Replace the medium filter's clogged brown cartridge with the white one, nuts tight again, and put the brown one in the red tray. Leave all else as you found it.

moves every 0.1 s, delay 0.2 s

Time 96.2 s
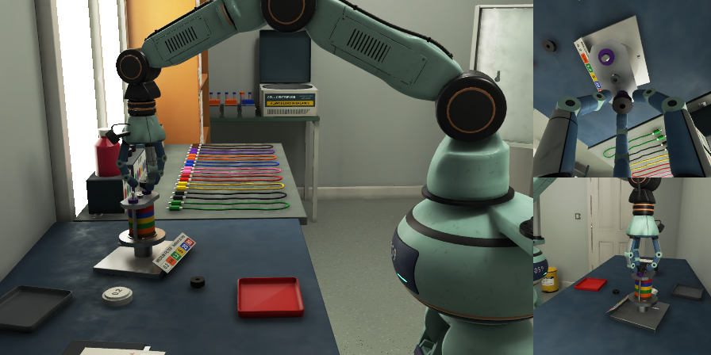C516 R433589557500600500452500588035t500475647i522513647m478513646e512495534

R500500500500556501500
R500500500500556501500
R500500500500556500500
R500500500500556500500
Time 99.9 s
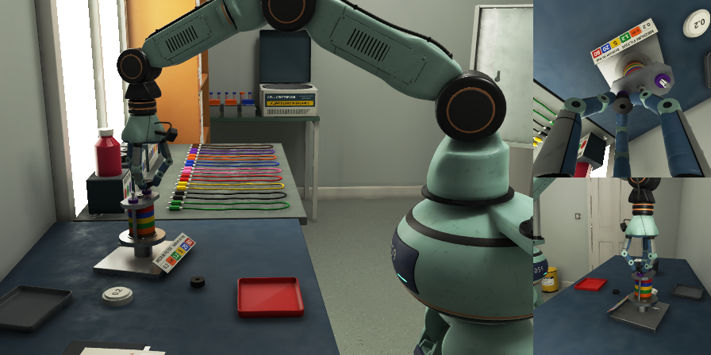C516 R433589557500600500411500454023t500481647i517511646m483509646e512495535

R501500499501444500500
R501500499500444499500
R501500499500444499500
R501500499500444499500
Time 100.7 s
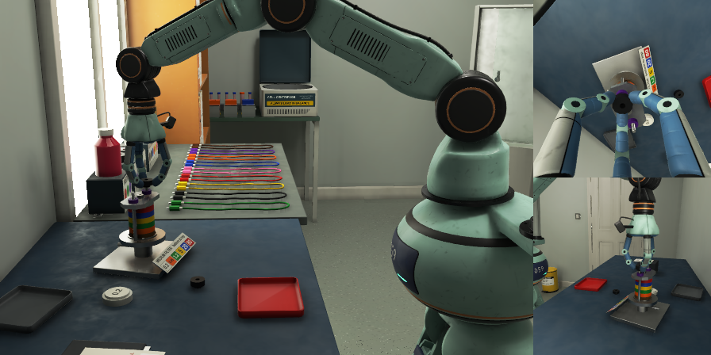C516 R433588557500600500554500416023t500480647i518509646m484509646e512495535

hold
hold
R501493500
R502486499500502500500
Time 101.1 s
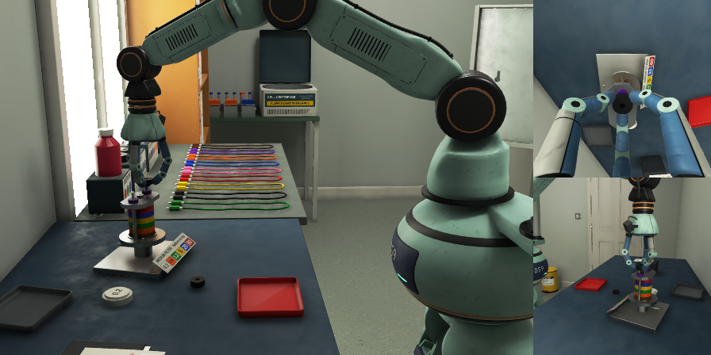C516 R433588557499600500573501431023t500480647i518509646m484510646e512494534

R507480497500508500500
R514479493500515500500
R526488487500522499500
R538499482500527499500i484490491m514492493
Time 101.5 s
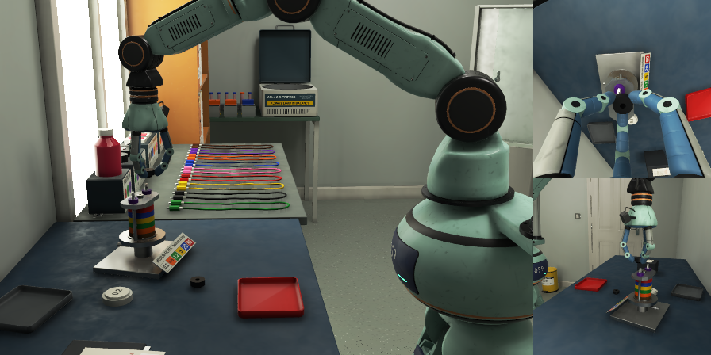C516 R435581556499600500567501425023t500481647i518509646m484510646e514491534

R543511480500529500500
R543519480500530500500
R537528483500530499500
R530536486499530499500
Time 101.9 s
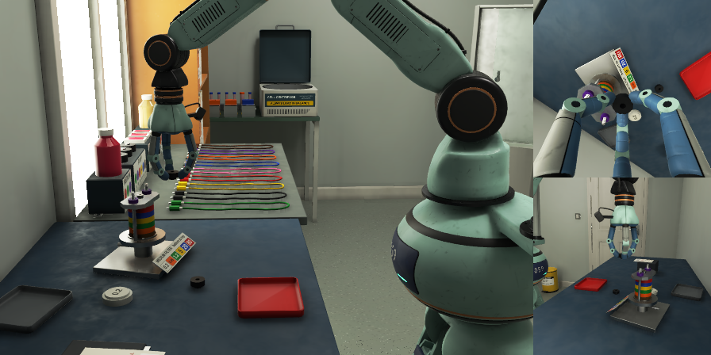C516 R451583548499600500531501405023t500481647i518510646m484510646e524477529

R525543488499530500500
R521546490500530500500
R519547491500530500500
R518546491500530500500
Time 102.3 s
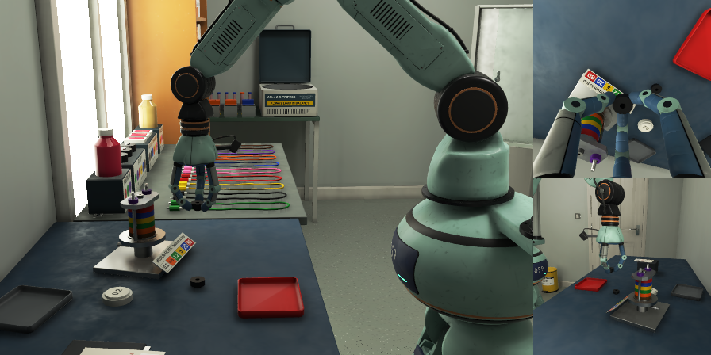C516 R463596542500600500492500400023t500481647i518510646m484510646e526474527

R515544493500528500500
R510539495500524500500
R506531497500519500500
R502522499500514500500
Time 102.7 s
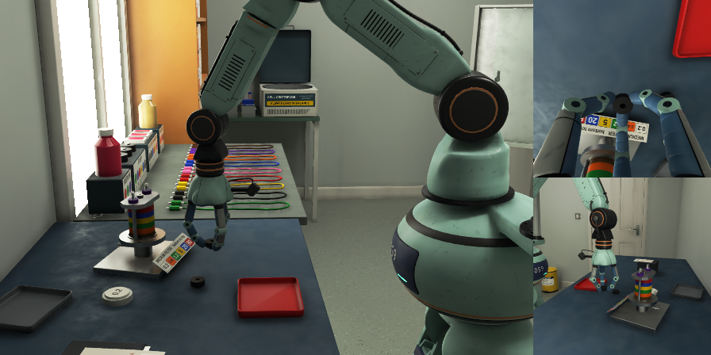C516 R471619538500600500446500416023t500481647i518510646m484510646e519482527

R500514500500507500500
R500508500
R500503500
R500501500
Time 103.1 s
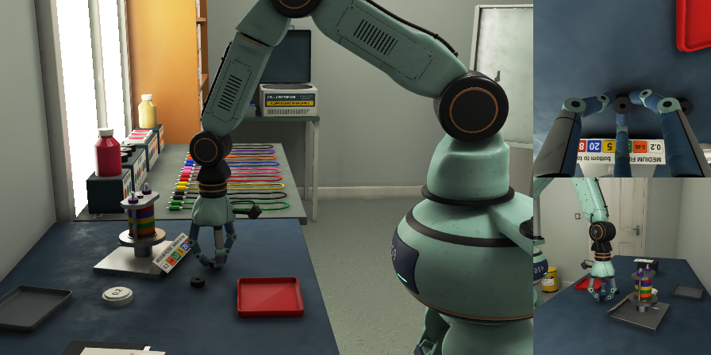C516 R472628537500600500432501426023t500481647i518510646m484510646e514489528

hold
Ri483490491
hold
hold
Rt500507497i491494496m507496497
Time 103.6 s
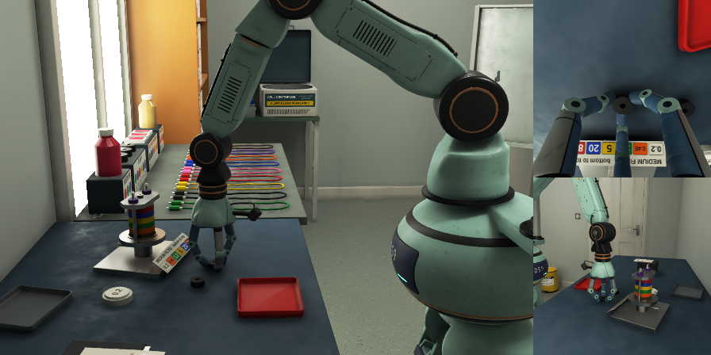C516 R472628537500600500432501426023t500481647i518510646m484510646e514489528

R500499500t500499500i500499500m501500500
R500498500t500498500i502501500m498501500
R500497500t500496500i504502500m497502500
R500492500t500490500i509505500m491505500
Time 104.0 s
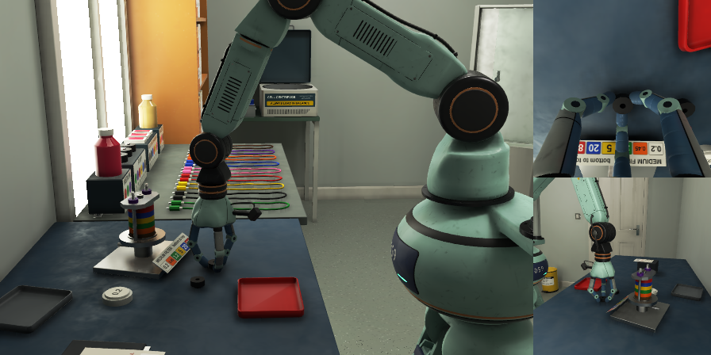C516 R472628537500600500432501426024t500480647i518510647m483510646e514489528

R500484500t500477499i519511499m480512500
R499473501t500469499i526515499m472516500
R497464501t500469499i527516499m472516500
R493457501t500480500i519511500
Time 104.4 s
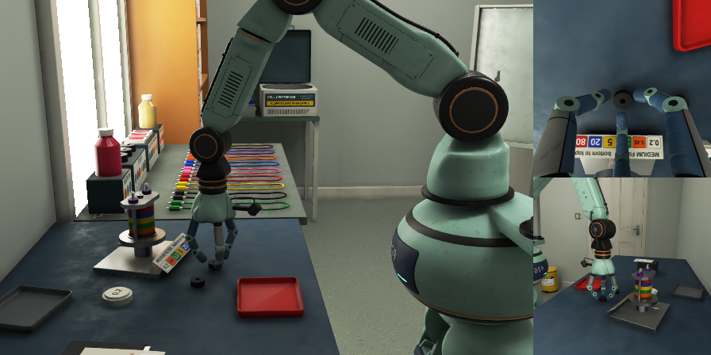C516 R472624537500600500432500426045t500469647i527515647m475515646e516486527

R490452502
R489450503
R487452504m498501500
R480453505
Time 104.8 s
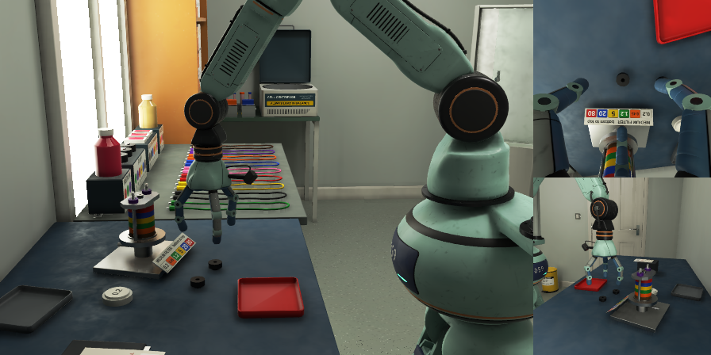C516 R469606538500600500432500426105t500439647i552530647m448530647e524476526

R473458507
R464469509
R456478511500501500500
R451487512
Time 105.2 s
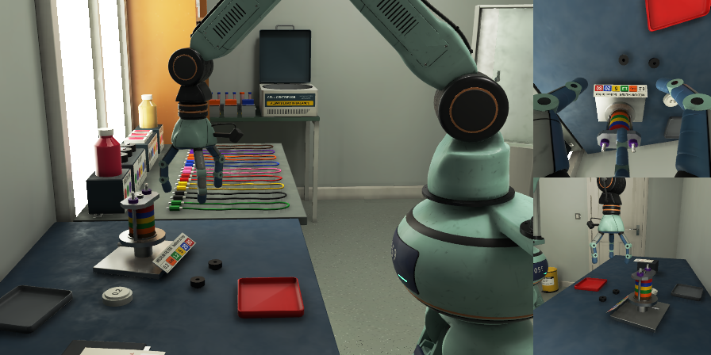C516 R461585540500600500433500426108t500438647i553531647m447531647e529471525

R451494512
R458501511
R467505509
R480510505
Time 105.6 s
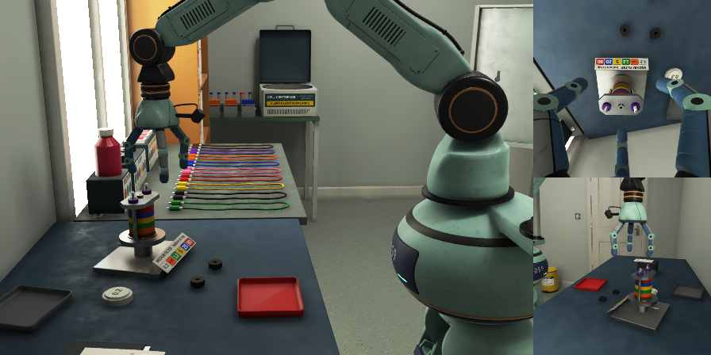C516 R441579546501600500432501427108t500438647i553531647m446531647e519482528

R490514502
R497511500
R499505500
R500503500
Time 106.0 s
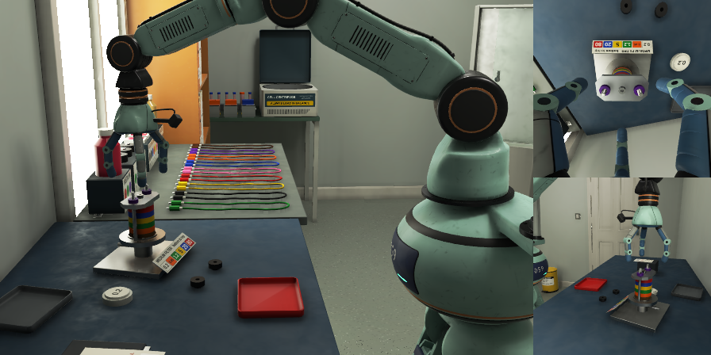C516 R431583548501600500432501427108t500438647i553531647m446531647e512493530

hold
hold
hold
hold
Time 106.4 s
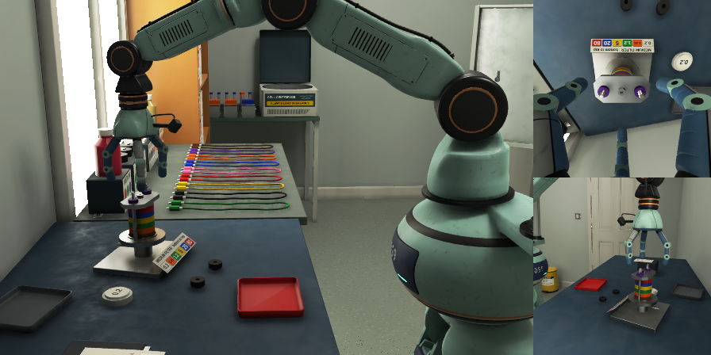C516 R431584548500600500432500427108t500438647i553531647m446531647e512494530

R500505500
R500511500
R500520500
R499526501
R499521501
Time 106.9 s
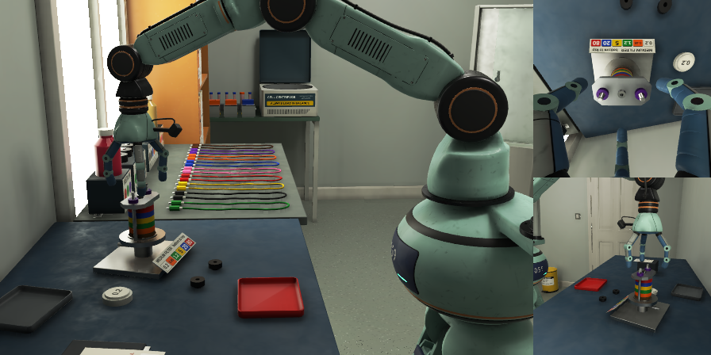C516 R431587548500600500432500427108t500438647i553531647m446531647e511495530

R500511500
R500504500
hold
R500500500
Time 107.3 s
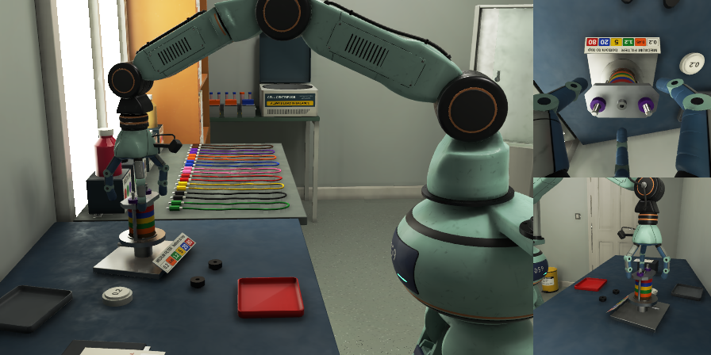C516 R431595549500600500432500427108t500438647i553531647m446531647e509499531

hold
Rt500506500i496498500m504498500
hold
Ri496498500m504498500
Ri496498500m504498500
Rt500497500i496498500m504497500
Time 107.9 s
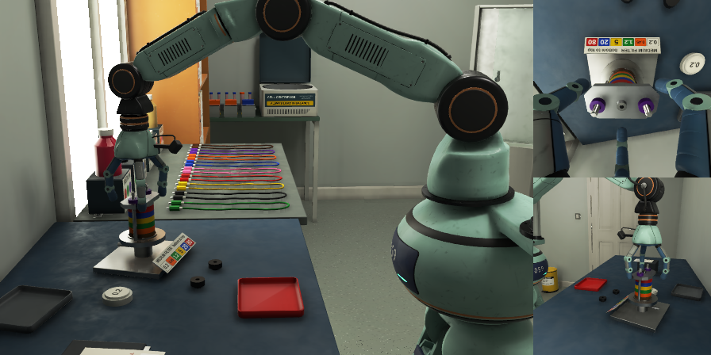C516 R431595549500600500432500427101t500442647i551530647m449530647e509499531

Ri496497500m504497500
Rt500497500i501500500m504497500
Rm504498500
Rm505498500
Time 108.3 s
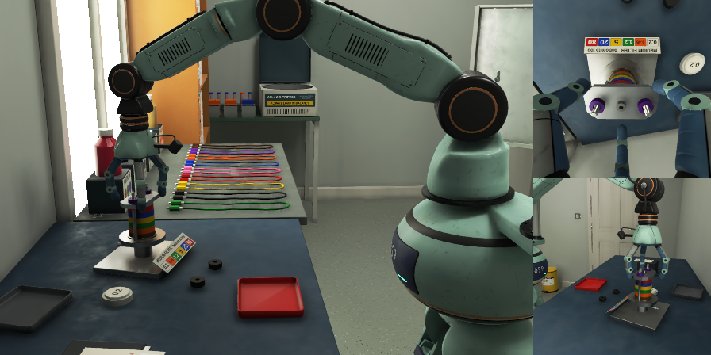C516 R431595548500600500432500427096t500441647i548527647m454526647e509499531

Rm505498500
Rm504498500
Rm504497500
Rm504497500
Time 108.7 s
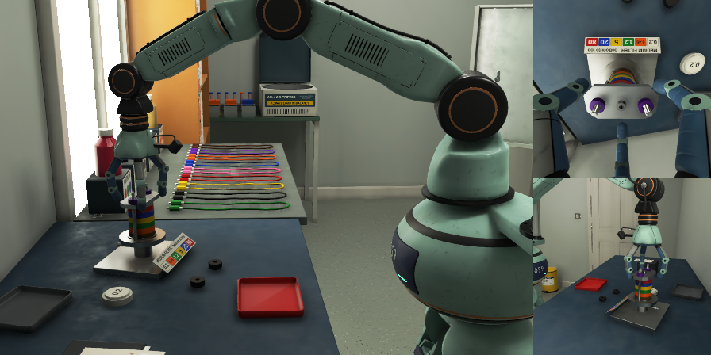C516 R431595549500600500432500427094t500440647i549528647m459524647e509499531

Rm504497500
Rm504498500
Rm504498500
Rm505498500
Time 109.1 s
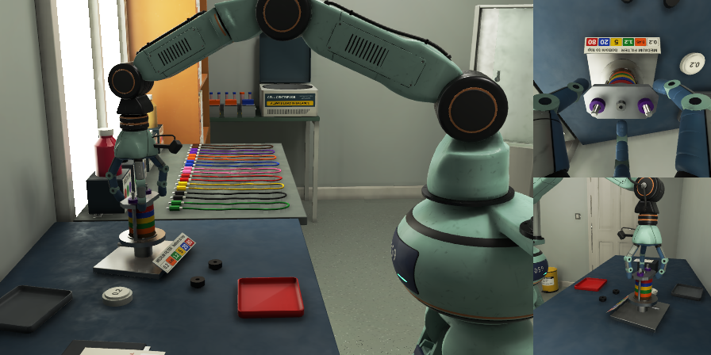C516 R431595549500600500432500427091t500440647i549528647m463521647e509499531

Rm504498500
Rm504497500
Rm504497500
Rm504497500
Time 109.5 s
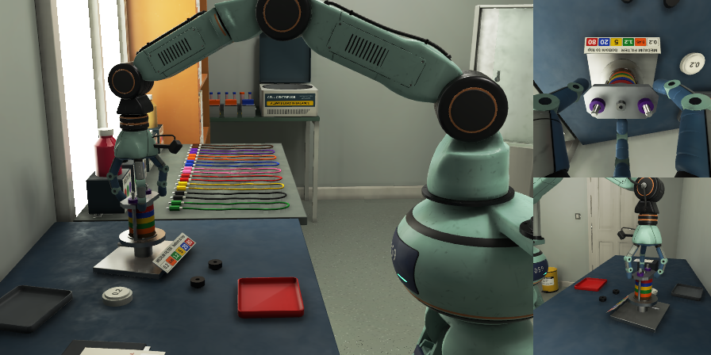C516 R431595549500600500432500427087t500440647i549528647m467519647e509499531

Rm505498500
Rm505498500
Rt500506500i497498500m503499499
Rt500510500i492495500m506496498
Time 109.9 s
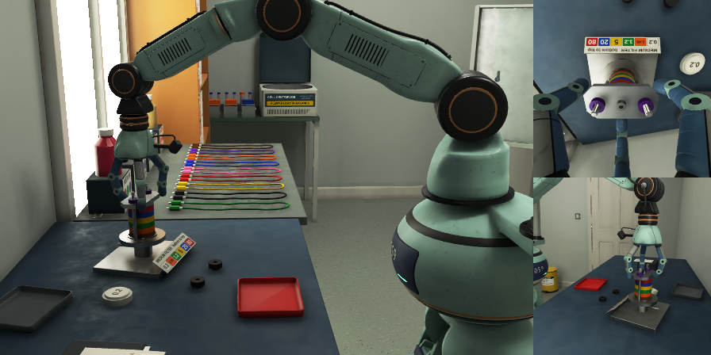C516 R431595549500600500432500427084t500440647i550528647m472516647e509499531

Ri491495500
Rt500508500i491495500m507496498
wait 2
Rt500510499i488494499m511494496
R500499500t500511499i487493499m512493495
R500495500
R500487500t500510500
R500475500i487493499m511493496
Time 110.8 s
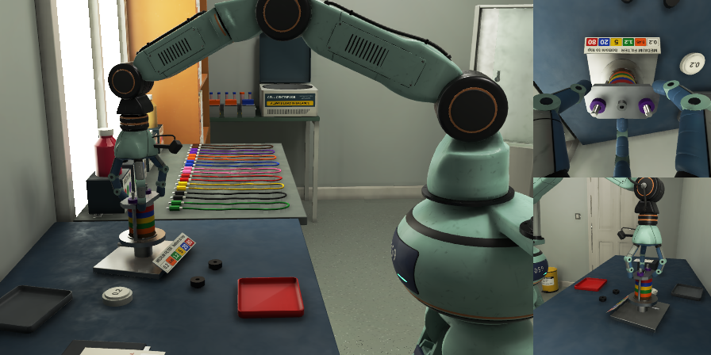C516 R431595549500600500432500427079t500444646i548528647m473516646e509499531

R502465501
R508467503
R517474506
R532487511
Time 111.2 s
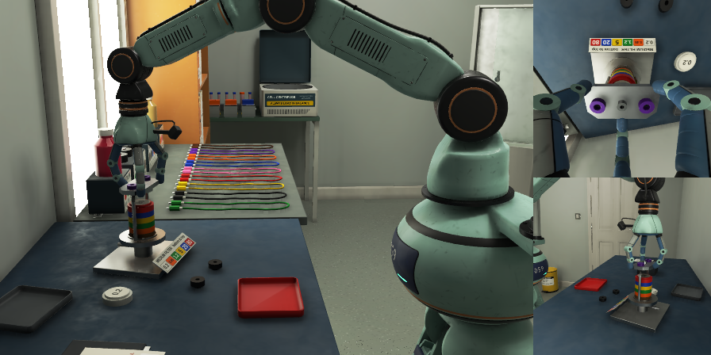C516 R431586549500600500432500427079t500444646i548528647m473516646e512494531

R545497516
R550506517
R551513518
R547522516
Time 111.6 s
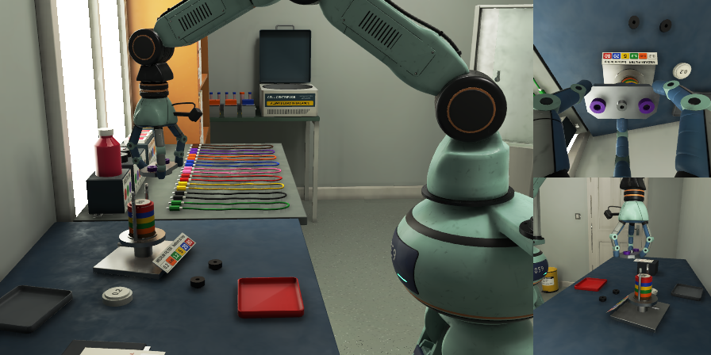C516 R444579553500600500432500427079t500444646i548528647m473516646e521481532

R542531514
R535539512
R530544511
R527548510
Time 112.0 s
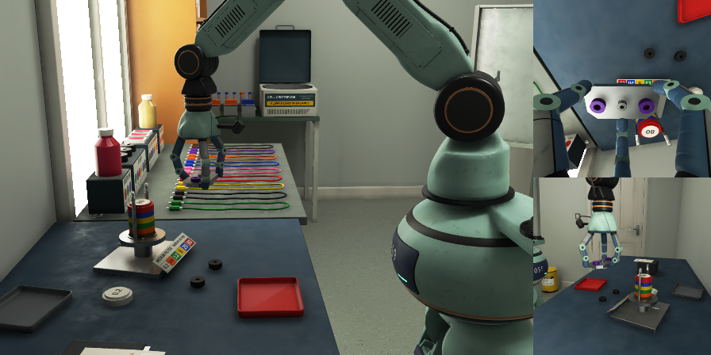C516 R465589560499600500432500427079t500444646i548528647m473516646e530472535

R525547509
R523547508499500500500
R520545507
R512537504i486494499m511494496
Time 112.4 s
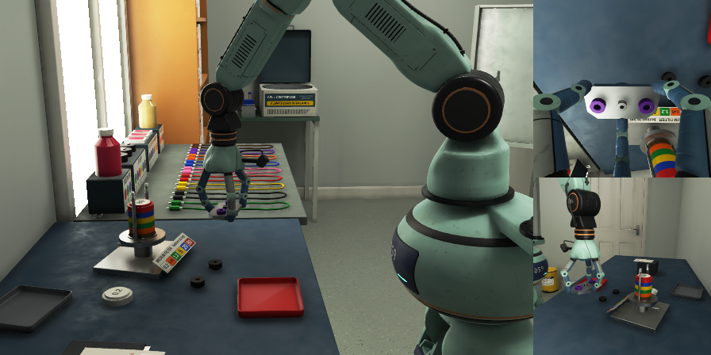C516 R477609564500600500432500427079t500444646i548528647m473516646e526478540

R505528501
R501517500
R500510500
R500505500
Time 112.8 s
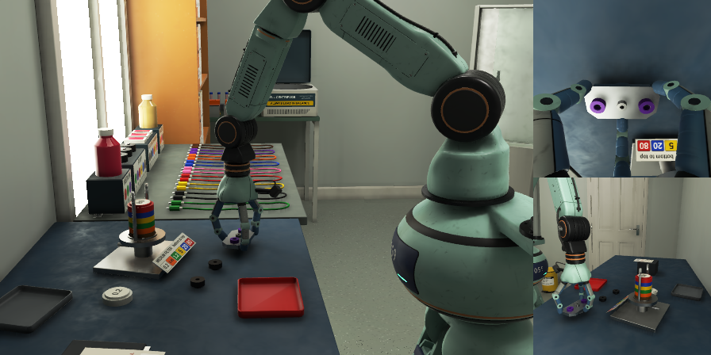C516 R483626566500600499432499427079t500445647i547529647m473516646e521487546

hold
hold
Rt500505500i494496500m506497499
Rt500501500i500500501m501500500
